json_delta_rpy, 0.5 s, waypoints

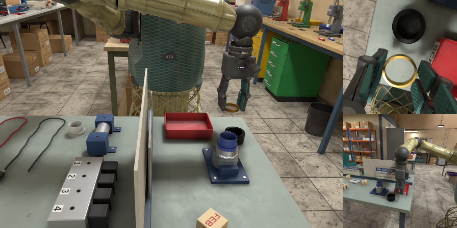R 616 174 952, 1 0 -100, 2 -100 0, 47. Base. Camera 1298 -52 1270, -88 6 -46, 5 100 4

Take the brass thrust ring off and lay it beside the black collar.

{"arm": {"position": {"x": -6.3, "y": 2.0, "z": -67.4}, "rotation": {"roll": 0.0, "pitch": 0.4, "yaw": 0.0}, "grip": 0.40}, "base": {"forward": 0.2, "left": 0.0, "turn_left": 0.0}}
